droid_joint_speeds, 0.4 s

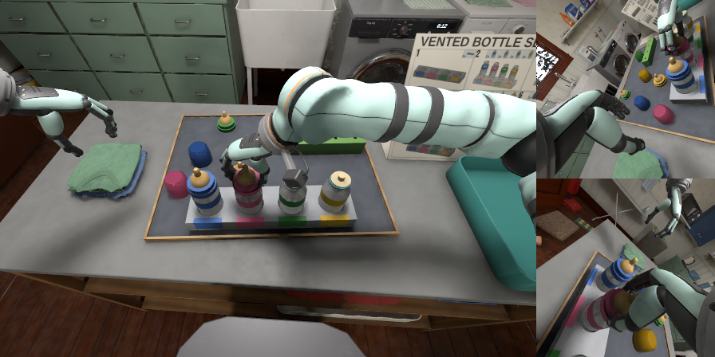R joints 88 40 -66 114 96 -69 37, 405 65 143, 0 2 -100, 25 97 2, 44, tips 13 12 104, 17 68 105, 3 69 105. L joints 51 115 -37 124 130 -54 8, 420 325 214, 0 0 -100, -82 58 -1, 46, tips 12 -10 105, 18 -68 105, 3 -69 105. Torso joints 220. Base. Head 3 45. Camera 151 6 494, 59 4 -81, 6 -100 -1

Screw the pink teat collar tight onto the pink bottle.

[0.34, -0.10, -0.32, 0.28, -0.58, -0.62, 2.21, 0.64, 0.000, 0.000, 0.000, 0.000, 0.000, 0.000, 0.000, 0.000, 0.000, 0.00, 0.00, 0.00, 0.00, 0.00, 0.00, 0.00, 0.42, 0.000, 0.000, 0.000, 0.000, 0.000, 0.000, 0.000, 0.000, 0.000, 0.000, 0.000, 0.000, 0.000, 0.00, 0.00]
